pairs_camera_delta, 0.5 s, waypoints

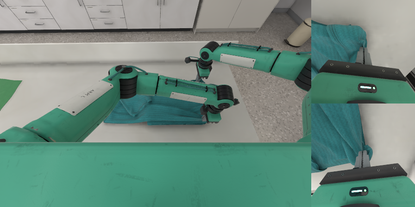R 258 -145 796, 1 49 87, -1 -87 49, 2. L 252 78 672, 0 49 87, 0 87 -49, 2. Base. Head 0 60. Camera 1491, 0 -50 -87

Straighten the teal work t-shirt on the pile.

R: position x=+0 y=-3 z=-3 rotation rx=+0.0 ry=-0.3 rz=+0.7 grip=+26 | L: position x=+0 y=-2 z=-3 rotation rx=-0.1 ry=-0.3 rz=-0.4 grip=+26 | base forward=+0 left=+0 turn_left=+0.0 | head pan=+0.0 tilt=-0.1
